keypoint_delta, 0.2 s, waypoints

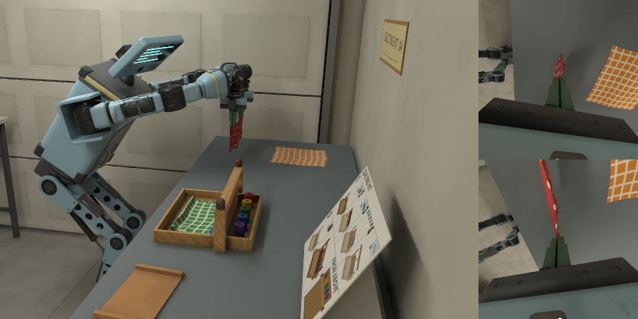R -13 491 1947, 0 100 1, 98 0 -18, 2. L 22 491 2119, 0 100 1, 98 1 -18, 2. Base. Camera 662, 1 32 95, 100 -3 0

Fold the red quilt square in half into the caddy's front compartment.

R500501499505499500496499502 L501500500495501501503501499 B500480500
